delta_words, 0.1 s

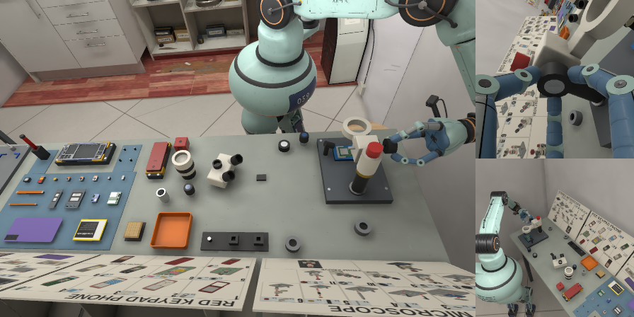R 315 540 419, -99 9 -10, 9 100 -2, 33, tips 0 -25 146, 21 12 146, -21 11 146. Base. Camera 1514, -10 79 61, 99 13 0

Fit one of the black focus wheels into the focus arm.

R left 6 near 1 tipaway 0 close 15t500508497i491495497m508496497 B500500500
